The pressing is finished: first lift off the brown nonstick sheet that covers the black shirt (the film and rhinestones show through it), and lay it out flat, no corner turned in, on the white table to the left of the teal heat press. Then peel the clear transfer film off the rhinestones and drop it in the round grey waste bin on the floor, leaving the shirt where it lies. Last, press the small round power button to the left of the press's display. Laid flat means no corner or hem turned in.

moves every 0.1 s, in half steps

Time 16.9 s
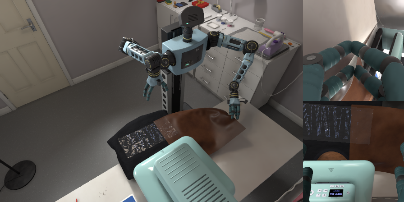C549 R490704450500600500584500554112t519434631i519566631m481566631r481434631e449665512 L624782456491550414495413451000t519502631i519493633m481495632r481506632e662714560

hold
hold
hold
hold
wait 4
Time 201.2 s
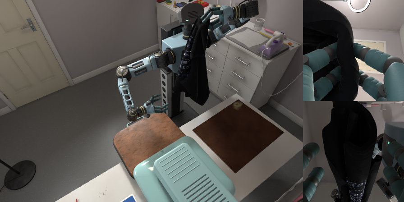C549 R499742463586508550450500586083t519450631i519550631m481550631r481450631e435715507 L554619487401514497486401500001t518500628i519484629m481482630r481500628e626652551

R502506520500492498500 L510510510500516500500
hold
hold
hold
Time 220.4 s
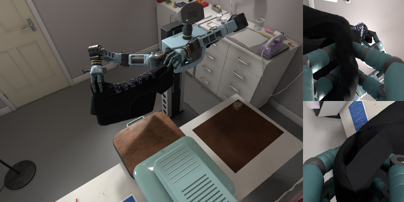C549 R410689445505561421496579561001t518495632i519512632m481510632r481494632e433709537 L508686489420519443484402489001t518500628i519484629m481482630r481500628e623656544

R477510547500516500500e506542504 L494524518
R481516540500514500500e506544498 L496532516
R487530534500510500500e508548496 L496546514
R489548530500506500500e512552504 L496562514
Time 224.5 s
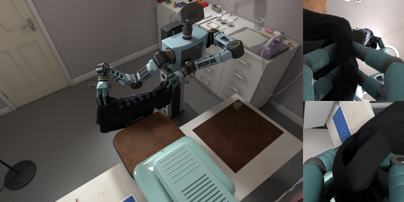C549 R405728454498562421502579561001t518495632i519512632m481510632r481494632e449750525 L507732491420519443484402489001t518500628i519484629m481482630r481500628e621691525

R519500472498498502500 L519502478
R529500455496496502500 L527504465
R535500445494492500500e500500496 L531506455500502500500
R540502435494492500500 L535506447
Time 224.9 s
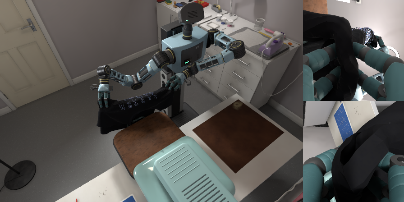C549 R408728448499560420500580560001t518495632i519512632m481510632r481494632e450750524 L510732486420519443484402489001t518500628i519484629m481482630r481500628e625692526

R544502429492492500500 L537506443
R548502423492492500500e494494492 L539506437
R550502419492492500500e490490494 L542506435
R550502417492490500500e484482500 L544508433
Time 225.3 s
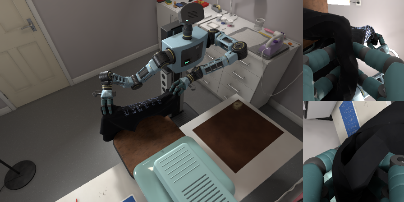C549 R416729434503558418498582558001t518495632i519512632m481510632r481494632e449749523 L517734475419519444484402489001t518500628i519484629m481482630r481500628e630696527

R552502417490490500500e484480492 L546508433
R550502419490490500500e484480488 L544508435
R548500423490492500500e482476488 L541508437
R544502429492492500500 L539506441
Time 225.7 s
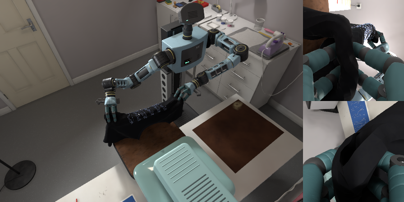C549 R424729422507554416495584554001t518495632i519512632m481510632r481494632e446746522 L523735465419519444484402489001t518500628i519484629m481482630r481500628e633702529

R542500435492492500500 L535504447
R535500443494494500500e486480480 L531504455
R529500453494494500500e484476488 L525502465
R519500470 L517502478
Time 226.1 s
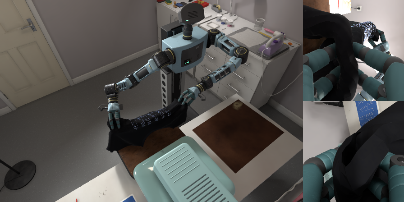C549 R430730410511552415493586551001t518495632i519512632m481510632r481494632e443742518 L529736456419519444484402489001t518500628i519484629m481482630r481500628e634707529

R510498488
hold
hold
hold
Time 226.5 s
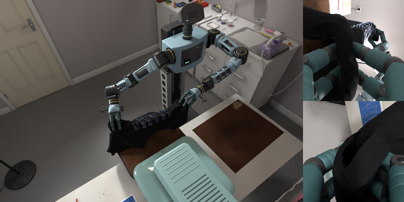C549 R432730407512550415492586550001t518495632i519512632m481510632r481494632e443741518 L530736453420519444484402489001t518500628i519484629m481482630r481500628e634708529

hold
hold
hold
hold
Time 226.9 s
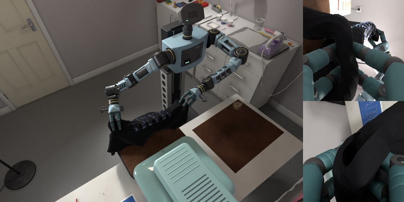C549 R432730407512550415492586550001t518495632i519512632m481510632r481494632e443741518 L530736453420519444484402489001t518500628i519484629m481482630r481500628e634708529

hold
hold
hold
hold
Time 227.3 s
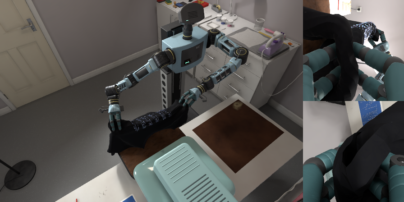C549 R432730407512550415492586550001t518495632i519512632m481510632r481494632e443741518 L530736453420519444484402489001t518500628i519484629m481482630r481500628e634708529

hold
hold
hold
hold
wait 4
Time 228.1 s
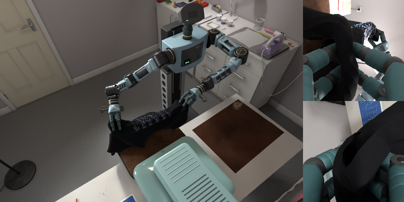C549 R432730407512550415492586550001t518495632i519512632m481510632r481494632e443741518 L530736453420519444484402489001t518500628i519484629m481482630r481500628e634708529

hold
hold
hold
hold
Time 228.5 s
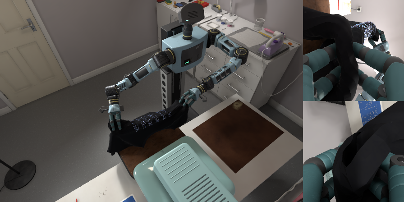C549 R432730407512550415492586550001t518495632i519512632m481510632r481494632e443741518 L530736453420519444484402489001t518500628i519484629m481482630r481500628e634708529

hold
hold
R500500504 L502500502
R500508504 L502510504
R500520504 L502520504
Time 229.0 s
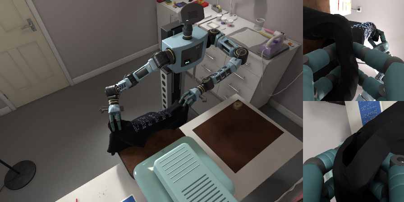C549 R432731407512550414492586550001t518495632i519512632m481510632r481494632e443741519 L530737453420519444484402489001t518500628i519484629m481482630r481500628e634709529

R500528506 L500530506
R500534508 L500536508500498500500
R498536510 L498538510
R496538514498502498500 L498540512
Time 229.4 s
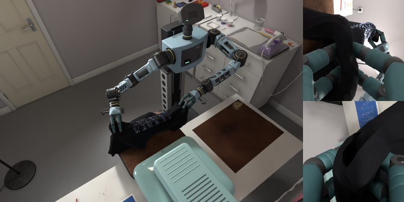C549 R432736408512550415492586550001t518495632i519512632m481510632r481494632e444743521 L530743454420519443484402489001t518500628i519484629m481482630r481500628e634714530

R492538518e501504532 L494540516
R487540526500504500500e501502538 L489538522
R483538534500504500500e499496544 L483538532
R477536541500506500500e497492552 L479538540
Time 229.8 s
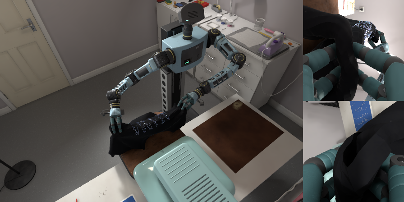C549 R429744412511550414494587550001t518495632i519512632m481510632r481494632e444744527 L528750457420519443484402489001t518500628i519484629m481482630r481500628e633719531

R473536547e487470564 L475538545
R473536551500504500500e468426579 L471538549
R471536551500504500500e456382585 L471538551
R471538553500506500500e456360573 L471540551
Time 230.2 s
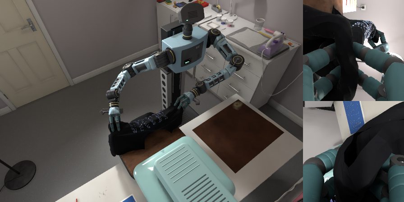C549 R425750420509550414495587550001t518495632i519512632m481510632r481494632e440734540 L523757465420519443484402489001t518500628i519484629m481482630r481500628e632724531

R471540549500506500500e469372551 L473542547
R473542545500506500500e481398532 L475544545
R475544539e490428516 L477544539
R477546535502504500500e494452508 L479544538
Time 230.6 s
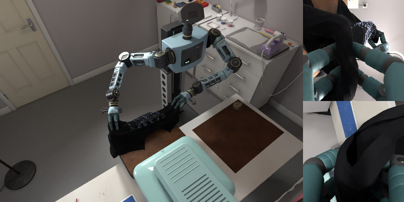C549 R420758427506550414497587550001t518495632i519512632m481510632r481494632e436715547 L518765472420519443484402489001t518500628i519484629m481482630r481500628e629729532

R479544534502504500500e496468502 L481544536
R481544532504504500500e498480502 L481544534
R485542530e500488504 L483542532
R485540526502502502500e500498500 L485540530
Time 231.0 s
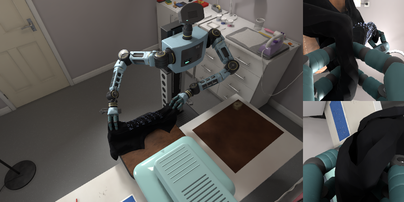C549 R417765431505551414498586551001t518495632i519512632m481510632r481494632e435711548 L515771477420519443484402489001t518500628i519484629m481482630r481500628e627736534

R489538522502502502500e500500500 L485536528
R490534520e500506498 L487534524
R492530518502502500500e500506498 L490532520
R494526516502502500500e500506498 L492526518
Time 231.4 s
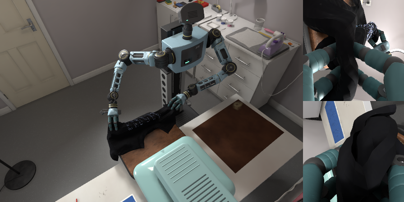C549 R415772435504553415498585552001t518495632i519512632m481510632r481494632e436711548 L513778481420519443484402489001t518500628i519484629m481482630r481500628e625742537

R496516510e500506498 L494516514
R500508506e500500500 L498508508
hold
hold
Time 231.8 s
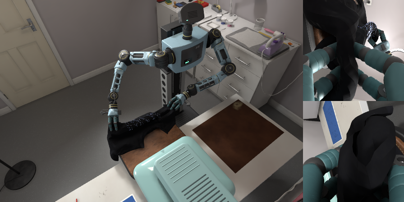C549 R415774436503553415498585553001t518495632i519512632m481510632r481494632e436711548 L512780482420519443484402489001t518500628i519484629m481482630r481500628e624744538

hold
R500498502
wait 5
R500510502 L502510502
R500520502 L502520502
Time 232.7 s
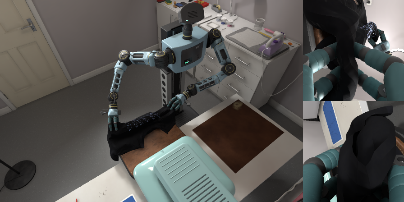C549 R414774436503553415498585553001t518495632i519512632m481510632r481494632e436712548 L512780482420519443484402489001t518500628i519484629m481482630r481500628e624744538

R502532500 L502532504
R502536500 L500534504498500502500
R504532498 L502532502
R504524496500498500500 L502528500
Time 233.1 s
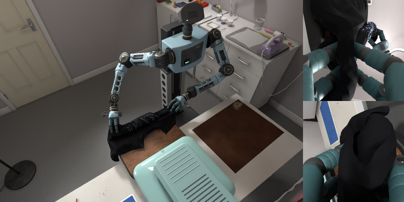C549 R414780435503553415498585553001t518495632i519512632m481510632r481494632e436717547 L512785482420519443485402489001t518500628i519484629m481482630r481500628e622750543

R508514490 L506520492
R512510482500498500500 L512516484
R521506472500496500500 L519510476
R525504465 L523508469e485536538
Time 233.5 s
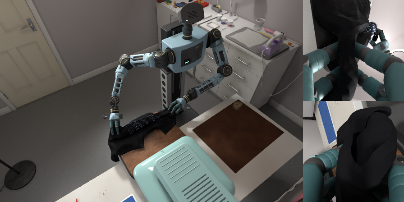C549 R416782433505553415497585553001t518495632i519512632m481510632r481494632e436719544 L513788480420518443485402490001t518500628i519484629m481482630r481500628e621754547

R527502461 L525506463
R529500459500498500500 L527506461
R527500461 L529506463500500500500
R525498465500498500500 L527504467
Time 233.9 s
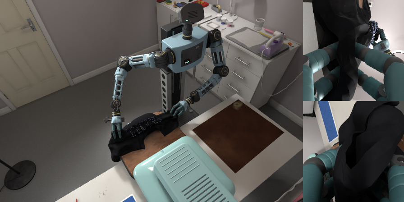C549 R421783426506553415497585553001t518495632i519512632m481510632r481494632e434718538 L517789473420519443485402489001t518500628i519484629m481482630r481500628e616761555

R517498476 L519502478
hold
hold
hold
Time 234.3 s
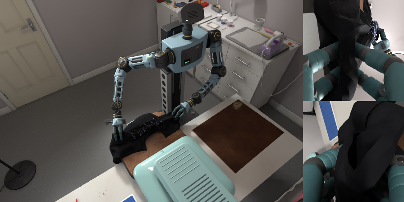C549 R423783422506553416496585553001t518495632i519512632m481510632r481494632e433717535 L520790470420518443485402489001t518500628i519484629m481482630r481500628e614763557

hold
hold
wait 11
R500484502500498500500 L500482502
R498470504500496500500 L496462504
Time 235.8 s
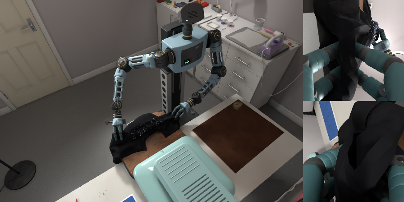C549 R423782422507553416496585553001t518495632i519512632m481510632r481494632e433716535 L519789470420518443485402489001t518500628i519484629m481482630r481500628e615763556

R496454504 L494446506
R496446506502494502500 L498444508
R494440506502494502500 L500442510
R492434508502492500500 L498436510
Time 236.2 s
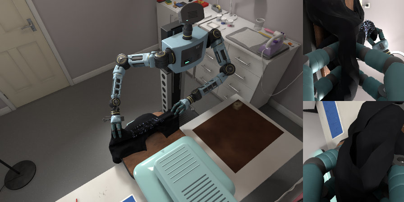C549 R422774423509554417494584554001t518495632i519512632m481510632r481494632e432710536 L518780471420518443485402490000t518500628i519484629m481482630r481500628e625746540

R492428510502492500500 L494428512
R492424512502492500500 L494422514500500498500
R490420512502492502500 L492416514
R490416514502492500500 L492410516
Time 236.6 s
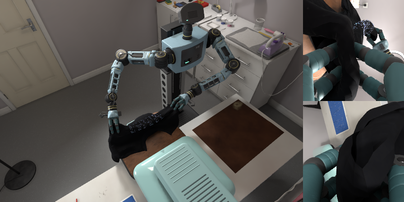C549 R420762424512556418492583555001t518495632i519512632m481510632r481494632e433702538 L517767473420519443485402489000t518500628i519484629m481482630r481500628e628730532

R492412516502492500500 L490406516
R492408518502492500500 L490402518e499392472
R490406518502494500500 L490398520e495392478
R490402520504496502500 L489396522e494392484
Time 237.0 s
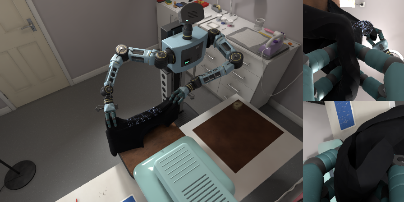C549 R419747427516557420489582556001t518495632i519512632m481510632r481494632e434694541 L515751475420519443484402489000t518500628i519484629m481482630r481500628e628712527

R489400522 L489396522500500500500e492394494
R489400522504498500500 L487394522e492398500
R489400524504496500500 L487392524
R489398524e504502516 L487392524
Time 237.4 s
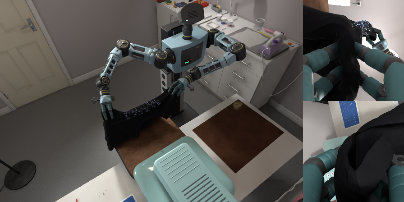C549 R416731430516560422488580559001t518495632i519512632m481510632r481494632e436686544 L513733478420519443484402489000t518500628i519484629m481482630r481500628e627695526

R489400524502498500500e498530516 L487394524500500500500
R485400526502502500500e496536514 L487392524
R485398526502504500500e498520506 L489388522
R487394524500506500500e500504502 L492384520
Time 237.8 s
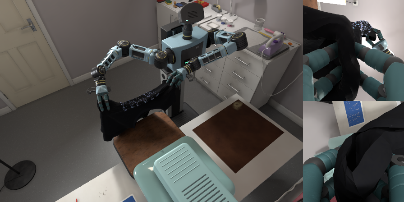C549 R414714434516561423488579560001t518495632i519512632m481510632r481494632e436690546 L511715481420520443484402489000t518500628i519484629m481482630r481500628e625678530

R491394524500508500500e500498498 L492384520
R491398522e498500492 L492386520
R491410524500508500500e496504490 L491400522
R489424526498508500500e494508490 L491414522
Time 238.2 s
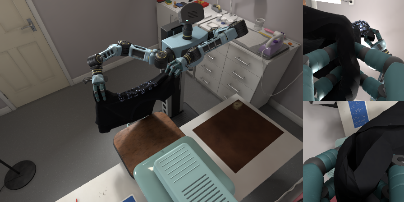C549 R412697437513562422490579561001t518495632i519512632m481510632r481494632e436689546 L510697484420520443484402489000t518500628i519484629m481482630r481500628e623662539

R487442528498508500500e496512496 L489436522
R485458532498508500500e494520496 L490456520
R483472538500512500500e498524506 L489472522
R479482546500514500500e500530514 L489482522
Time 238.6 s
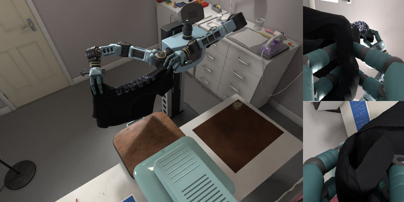C549 R410689442509561422493579561001t518495632i519512632m481510632r481494632e435692546 L507688488420519443484402489000t518500628i519484629m481482630r481500628e620655545

R477488551500516502500e502528518 L489490524
R477492551500514502500e500534514 L489494524
R483496538e500528508 L492498518
hold
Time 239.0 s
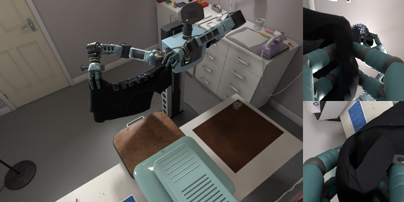C549 R406688450503561421497579561001t518495632i519512632m481510632r481494632e436697549 L506686491420519443484402489000t518500628i519484629m481482630r481500628e619653547

R498500506500502500500 L500500504
hold
hold
hold
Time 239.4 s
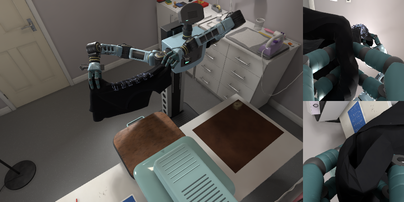C549 R405688451502561421498579561001t518495632i519512632m481510632r481494632e436698549 L505686491420519443484402489000t518500628i519484629m481482630r481500628e618653547

hold
hold
hold
hold
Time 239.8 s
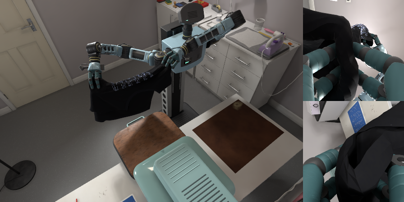C549 R405688451502561421498579561001t518495632i519512632m481510632r481494632e436698549 L505686491420519443484402489000t518500628i519484629m481482630r481500628e618653547

hold
hold
hold
hold
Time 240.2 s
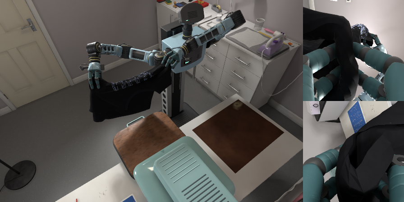C549 R405688451502561421498579561001t518495632i519512632m481510632r481494632e436698549 L505687491420519443484402489000t518500628i519484629m481482630r481500628e618653547

hold
hold
hold
hold
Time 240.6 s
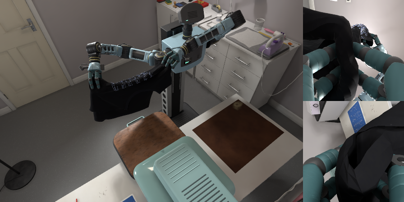C549 R405688451502561421498579561001t518495632i519512632m481510632r481494632e436698549 L505687491420519443484402489000t518500628i519484629m481482630r481500628e618653547

hold
hold
hold
hold
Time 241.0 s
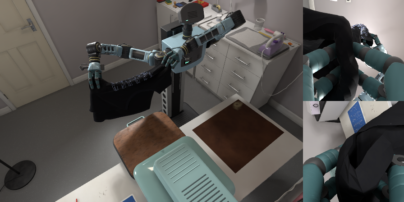C549 R405688451502561421498579561001t518495632i519512632m481510632r481494632e436698549 L505687491420519443484402489000t518500628i519484629m481482630r481500628e618653547

hold
hold
hold
hold
